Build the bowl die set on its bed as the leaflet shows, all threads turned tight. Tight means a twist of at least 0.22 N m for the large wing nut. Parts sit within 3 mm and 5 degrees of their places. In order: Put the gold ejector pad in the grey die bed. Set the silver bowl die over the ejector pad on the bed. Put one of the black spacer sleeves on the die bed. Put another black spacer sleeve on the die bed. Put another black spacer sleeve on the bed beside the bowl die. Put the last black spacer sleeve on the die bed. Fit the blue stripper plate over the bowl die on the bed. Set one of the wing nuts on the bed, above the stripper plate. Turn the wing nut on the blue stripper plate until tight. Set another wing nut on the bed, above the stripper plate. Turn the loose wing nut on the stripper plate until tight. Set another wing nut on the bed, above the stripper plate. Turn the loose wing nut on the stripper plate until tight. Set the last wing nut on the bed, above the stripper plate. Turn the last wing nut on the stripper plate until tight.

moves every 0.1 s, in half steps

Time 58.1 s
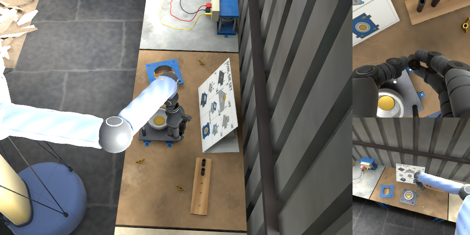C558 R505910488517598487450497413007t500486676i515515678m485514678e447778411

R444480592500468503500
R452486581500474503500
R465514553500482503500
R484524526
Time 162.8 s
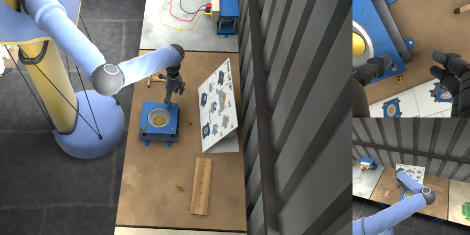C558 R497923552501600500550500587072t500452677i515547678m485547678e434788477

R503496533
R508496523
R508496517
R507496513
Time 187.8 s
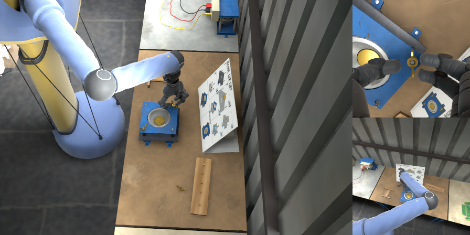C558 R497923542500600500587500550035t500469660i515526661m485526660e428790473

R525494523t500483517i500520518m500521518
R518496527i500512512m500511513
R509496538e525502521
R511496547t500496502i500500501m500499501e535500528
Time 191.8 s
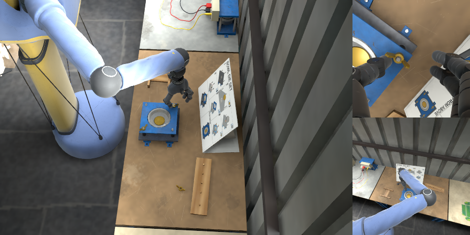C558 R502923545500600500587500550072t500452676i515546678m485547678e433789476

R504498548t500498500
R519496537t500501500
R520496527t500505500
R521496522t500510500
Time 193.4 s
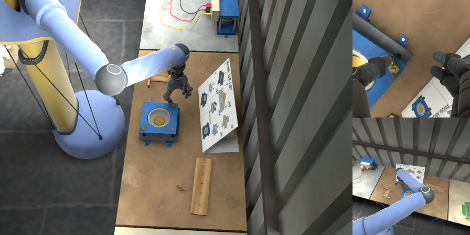C558 R501923550499600499586501551068t500456677i515546678m485547678e436790479

R501444513t500523494e493472493
R507444510t500518495
R500466503t500489502
R497482497t500478505
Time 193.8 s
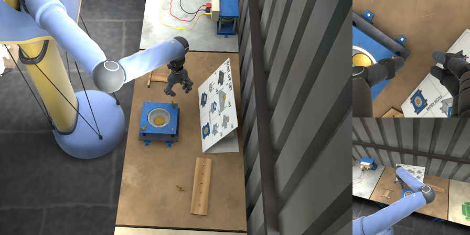C558 R502913552500600500586500550050t500475672i515546678m485547678e435785478

Rt500478504
R497496500t500487502
hold
hold
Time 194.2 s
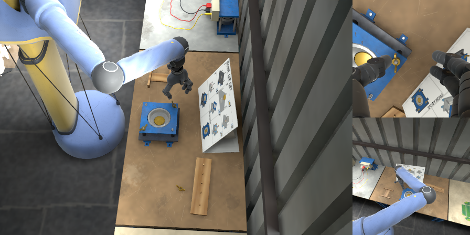C558 R502913551500600500587500550071t500453676i515546678m485547678e435785478

hold
hold
R498498504
hold
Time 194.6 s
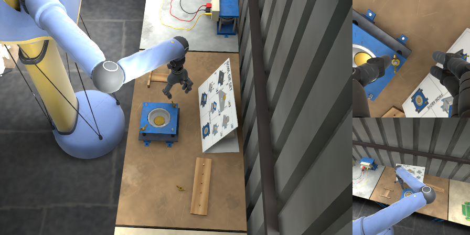C558 R502913552500600500587500550072t500453677i515546678m485547678e435785478

R497496503
hold
Rt500500499i500499499m500499499
R499486501t500506491i500491486m500490486
R499468499t500511485i500488482m500488482
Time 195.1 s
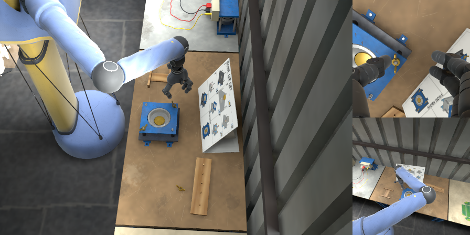C558 R502912552500600500587500550066t500454674i515543675m485543675e435785478

R499460476500498500500t500511484i500490485m500489485
R499466443500492500500t500509490i500490494m500490494
R497488412500488500500i500491498m500491498e449492460
R499510394500486500500t500503499i500494500m500495500e447500462
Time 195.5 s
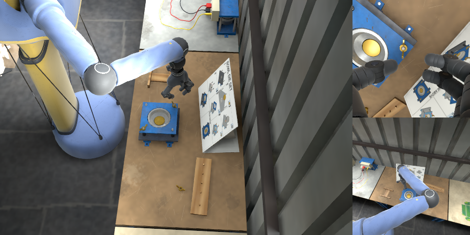C558 R502906540500600500584500554038t500468659i515529661m485529660e427782472

R500526387500486500500t500503500i500496500m500496500e449510466
R500532384499486499500t500506500i500498500e453512468
R502528385499486499500t500500499i500497499m500497499e458508473
R500526384497486500500t500500499i500496499m500496499
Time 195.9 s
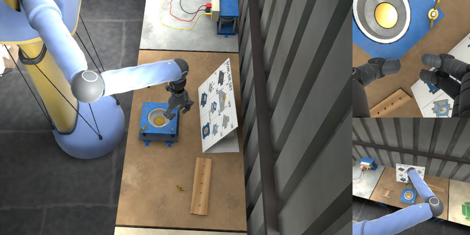C558 R503912518500600500578500562031t500472659i515525660m485525660e417783465

R500528387499486499500t500499500i500499500m500499500
R499528385499486499500t500503500i500499500m500499500
R498528384499486499500i500502500m500502500e478508488
R500528384499484499500t500503500
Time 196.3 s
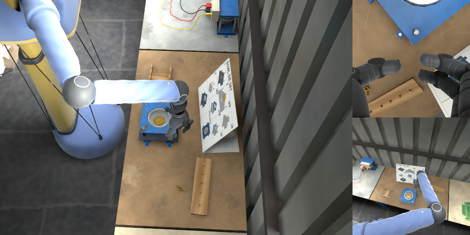C558 R503919494500600501571500570029t500472658i515523660m485523660e409785461

R500528384497484500500m500501500
R499530385497486500500
R500528387499486499500e503512503
R500526387497486497500e513510505
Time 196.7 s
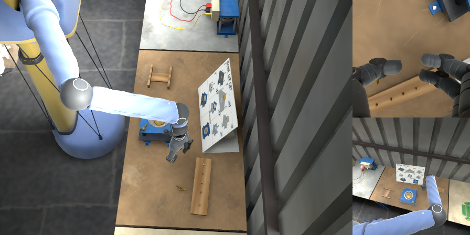C558 R504927465500600501562500578028t500474658i515525660m485524660e408787461

R499526385496486498500
R500526387497486500500
R500532395499486499500
R500536412499488499500
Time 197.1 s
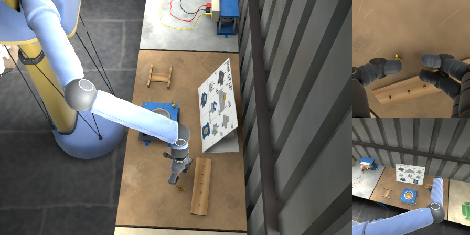C558 R504934441500600501553499585028t500474658i515525660m485524660e411791463

R499538441497492500500
R499534473
R497524494
hold
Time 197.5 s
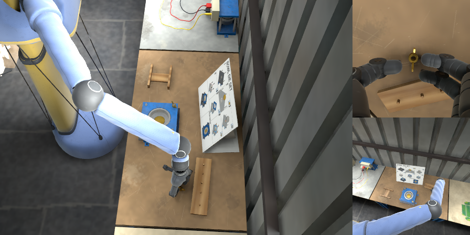C558 R505942432499600500550500587028t500474658i515525660m485524660e416796465

R496496504499500499500
hold
hold
R501506504
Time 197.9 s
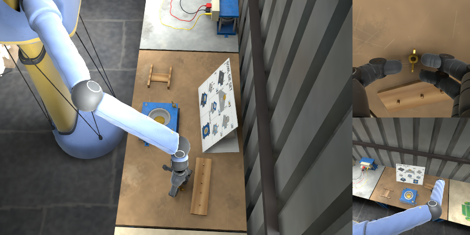C558 R504942432500600500550500587028t500474658i515525660m485524660e415796465

R504520504
R505528506e533528524
R503528506t500501500i500499500e529526522
R500526506499502499500t500505500i500495500m500496500
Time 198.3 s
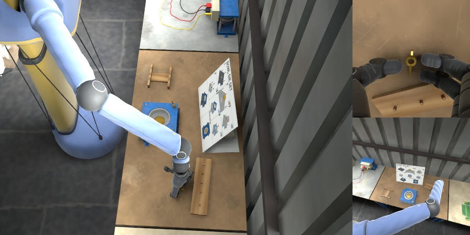C558 R506948433500600500550500587028t500474658i515525660m485524660e419799468

R496522501
R496514501t500504500i500495500m500496500
Rt500503500i500495500m500496500
Ri500495500m500496500
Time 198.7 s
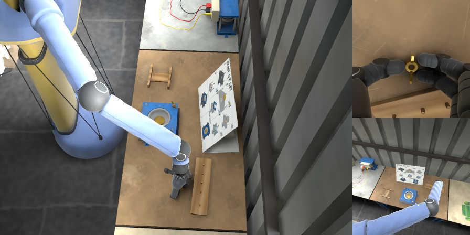C558 R506952433500600499551500586018t500479658i515519660m485520660e420802469

R499496501t500503500i500496500m500496500
Rt500503500i500495500m500496500
Rt500504500i500496500m500496500
Rt500499500i500501500m500499500
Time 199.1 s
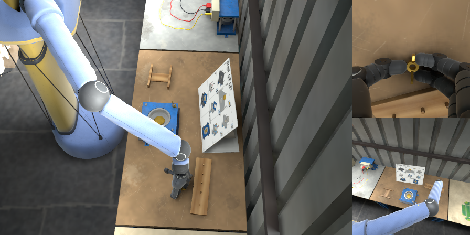C558 R506952433500600499551500586011t500482659i515514660m485516660e420802469

Rt500501499i500500499
Rt500503498i500498499m500498499
Rt500505497i500496498m500497498
hold
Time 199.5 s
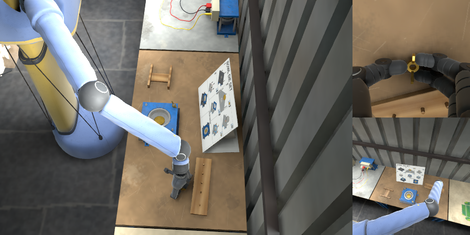C558 R506952433500600499551500586010t500482658i515514659m485515660e420802469

Rt500505498i500496498m500496498
Ri500496499
hold
R496494501m500496499
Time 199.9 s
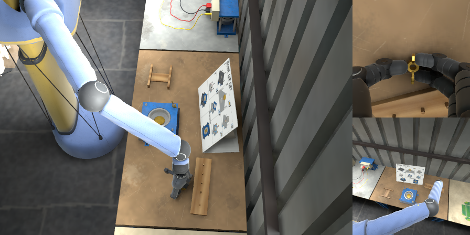C558 R506952433500600499551500586009t500483658i515514659m485515659e420802469

Ri500496498
hold
hold
R498476504
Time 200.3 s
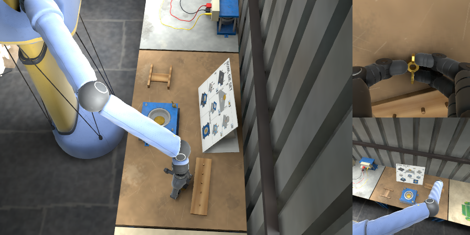C558 R506952433500600499551500586009t500483658i515514659m485515660e420802468

R498454510500496500500i500496499
R495436527500490500500t500503499
R493430551501482501500i500497499
R491438578501472501500m500497499e486464488
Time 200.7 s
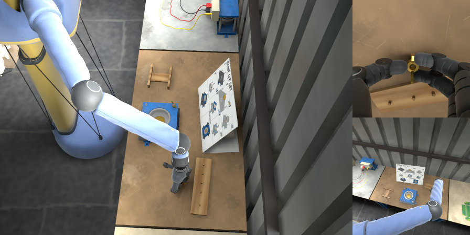C558 R506943436501600499546500589009t500483659i515513660m485515660e414794464

R492452599500462500500e488468490
R491462604500460500500e497472494
R491464607501458501500
R491462607501458501500
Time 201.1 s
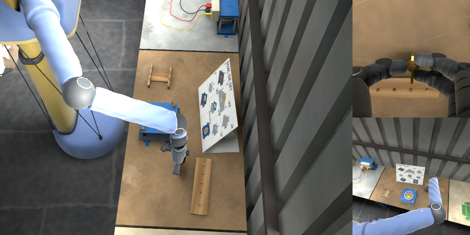C558 R504932459501600499517501599009t500483659i515513660m485515660e409786461

R490462609501460501500
R490462606501460501500e503500500
R490462606501458501500
R490462606501458501500
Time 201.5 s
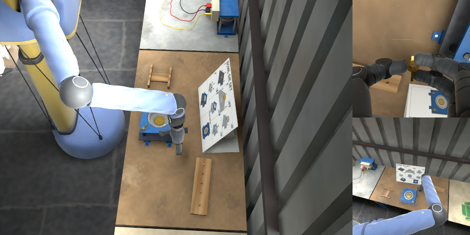C558 R502925482501600499485501599009t500483659i515513660m485515660e408784461

R493462606501460501500
R492472602501462501500
R492486587501466501500
R494506558501478501500e528500515
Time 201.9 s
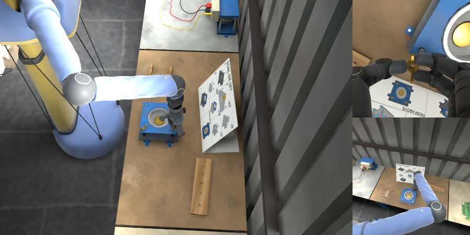C558 R500919500501600499461501592009t500483659i515513660m485515660e412782462

R496522528501490501500
R497518508
hold
hold
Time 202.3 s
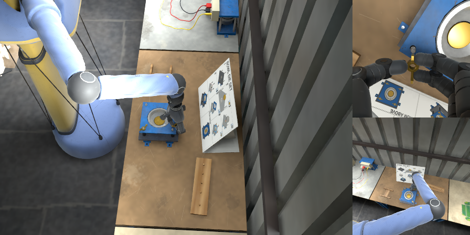C558 R500923506500600500454500589009t500483659i515513660m485515660e414783464

hold
R487500498
R480504494
R476504489
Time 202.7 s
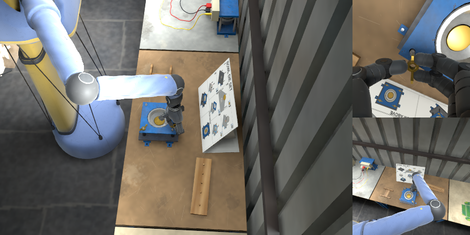C558 R498924505500600500454500589009t500483659i515513660m485515660e413783463

R476504489
R485510495
R494514500
R499516501
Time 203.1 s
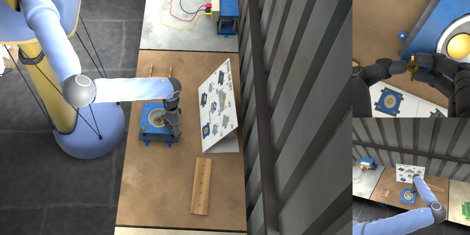C558 R495926503500600500454500589009t500483659i515513660m485515660e411784462

R499514501
R499508501
hold
hold
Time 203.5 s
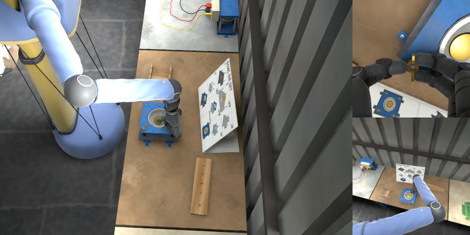C558 R495928503500600500454500589009t500483658i515513660m485515660e411785462

R496498501500540500500t500504498i500497499m500496498e504508502
R496498501500582500500i500496499
R494500503500598500500m500495498e496516498
R494498503500598500500
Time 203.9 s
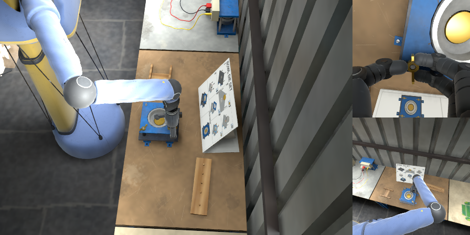C558 R495928503500600500500500600009t500483658i515513660m485515660e410787462

R496498501501598499500t500502499i500498499m500497499e496514498
R496500501501598499500t500501500i500501500m500499500
R496498501500590500500t500499500m500501500
R496492501500556500500t500498500i500502500m500502500
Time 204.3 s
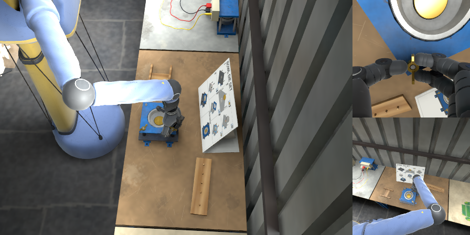C558 R495928503500600500564500577010t500482658i515514660m485516660e409789461

R497484503t500496500i500503500m500503500e499496499
R499474501t500495500i500505500m500504500e499488499
R501468504t500489500i500513499m500512499
R510476513t500484503i500521504m500519504
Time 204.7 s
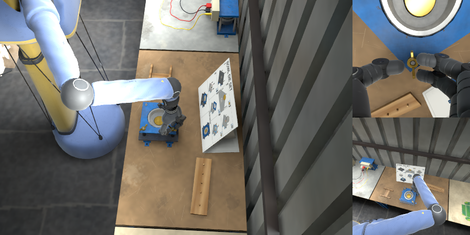C558 R495924503500600500570500571022t500476658i515519660m485521660e408787461

R518488525t500483510i500526516m500524516
R519494529t500482517i500516515m500515515
R511496529i500507510
R500498541t500493508i500504505m500503505
